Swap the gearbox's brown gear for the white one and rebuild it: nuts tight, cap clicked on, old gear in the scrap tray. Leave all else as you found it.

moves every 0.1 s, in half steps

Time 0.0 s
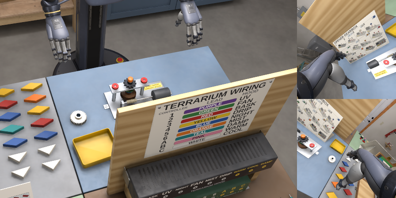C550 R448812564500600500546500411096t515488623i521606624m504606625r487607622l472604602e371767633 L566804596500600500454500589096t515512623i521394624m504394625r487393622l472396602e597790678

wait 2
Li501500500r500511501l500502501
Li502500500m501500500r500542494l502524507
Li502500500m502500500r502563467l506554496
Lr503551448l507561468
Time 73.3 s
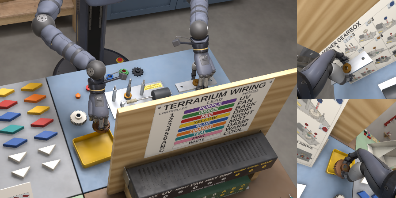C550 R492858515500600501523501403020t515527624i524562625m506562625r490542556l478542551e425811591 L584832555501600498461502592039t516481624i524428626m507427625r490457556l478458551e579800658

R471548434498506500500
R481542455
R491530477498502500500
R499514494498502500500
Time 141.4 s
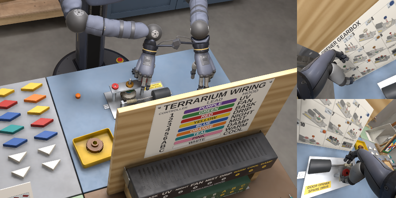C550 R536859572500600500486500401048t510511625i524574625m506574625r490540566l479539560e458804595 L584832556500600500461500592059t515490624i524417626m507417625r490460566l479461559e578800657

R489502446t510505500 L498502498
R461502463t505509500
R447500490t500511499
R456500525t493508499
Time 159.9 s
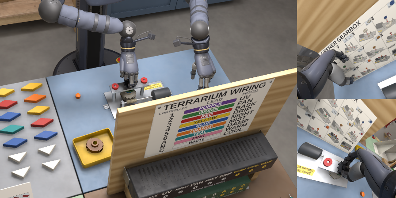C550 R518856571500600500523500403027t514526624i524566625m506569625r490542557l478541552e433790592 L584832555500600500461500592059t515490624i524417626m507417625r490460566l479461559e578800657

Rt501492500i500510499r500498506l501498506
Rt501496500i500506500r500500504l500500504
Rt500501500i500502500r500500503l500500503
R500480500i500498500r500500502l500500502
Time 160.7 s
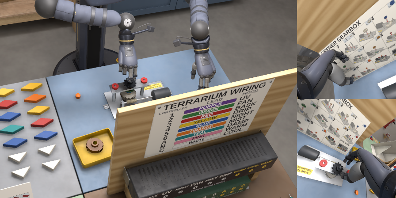C550 R515845571500600500524500403033t515523624i524570625m506570625r490541565l478540559e429786593 L584832556500600500461500592059t515490624i524417626m507417625r490460566l479461559e578800657

R424502491500494500500e419500507
R404524489500492500500l501499501e399516511
R400540488502492500500e400528515
R402548489502492500500e401532521
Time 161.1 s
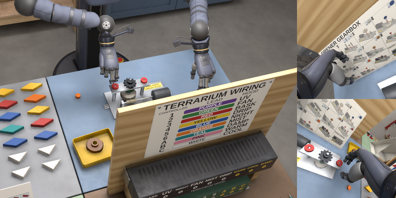C550 R495851569500600500530500405032t515523624i524570625m506570625r490541566l479539560e410789596 L584832555500600500461500592059t515490624i524417626m507417625r490460566l479461559e578800657

R406554492500492500500e408534527
R408556492500494500500
R410560492500494500500
R416564492500492500500
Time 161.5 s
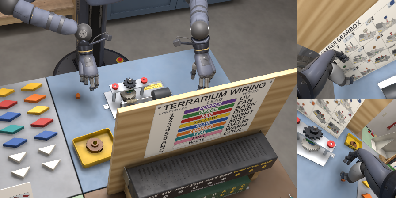C550 R475864567500600500535500406032t515523624i524570625m506570625r490541566l479539560e390797602 L584832555500600500461500592059t515490624i524417626m507417625r490460566l479461559e578800657

R424562491500492500500
R440558495500494502500
R462548498500496500500
R480532498500498500500
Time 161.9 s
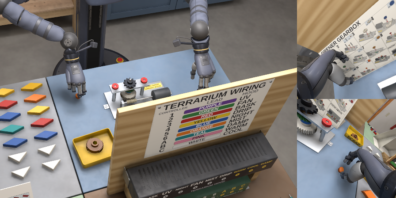C550 R464874566500600500539500408032t515523624i524570625m506570625r490541566l479539560e379803609 L584832555500600500461500592059t515490624i524417626m507417625r490460566l479461559e578800657

L500500500
hold
hold
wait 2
R500516500
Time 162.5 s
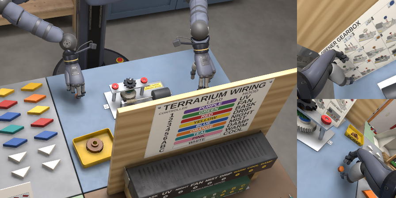C550 R463876566500600500539500408032t515523624i524570625m506570625r490541566l479539560e379804609 L584832555500600500461500592059t515490624i524417626m507417625r490460566l479461559e578800657

R500532500e508502493
R500534500
R500526500
R500516502
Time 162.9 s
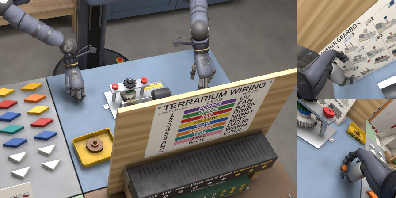C550 R463883566500600500539500408032t515523624i524570625m506570625r490541566l479539560e380805608 L584832555500600500461500592059t515490624i524417626m507417625r490460566l479461559e578800657

hold
hold
Rt500504500i500497500m500497500
Rt500505500i500496500m500496500
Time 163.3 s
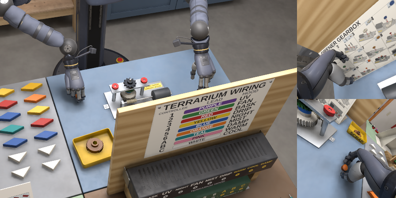C550 R463883566500600500539500408029t515525624i524569625m506569625r490541566l479539560e380805608 L584832555500600500461500592059t515490624i524417626m507417625r490460566l479461559e578800657

Ri500496500m500496500
Rt500504500i500496500m500496500
Rt499504500i500496500m500496500
Rt499504500i500496500m500496500
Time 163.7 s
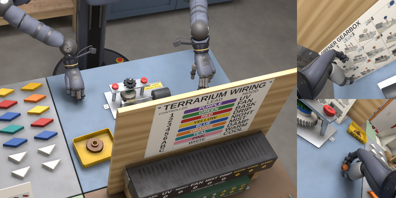C550 R463883566500600500539500408019t515530624i524564625m506564625r490541566l479539560e380805608 L584832555500600500461500592059t515490624i524417626m507417625r490460566l479461559e578800657

Rt500504500i500496500m500496500
Rt500499500i500496500m500501500
Rt500499500i500498500m500501500
Rt500505498m500498499l500500499
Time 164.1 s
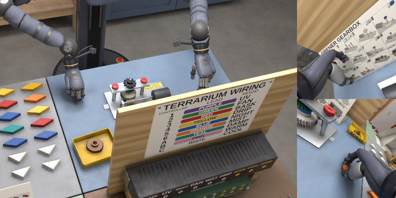C550 R463883566500600500539500408018t515529625i524561625m506564625r490541566l479539560e380805608 L584832555500600500461500592059t515490624i524417626m507417625r490460566l479461559e578800657

Rt501511497i499498499m500495498r500500497l500500498
Rt501507498i499499499m500497499l501500497
Rt501506499i499498499m500497499r500500497
R500490500t501507499i499497499m500496499r500500497l501500497
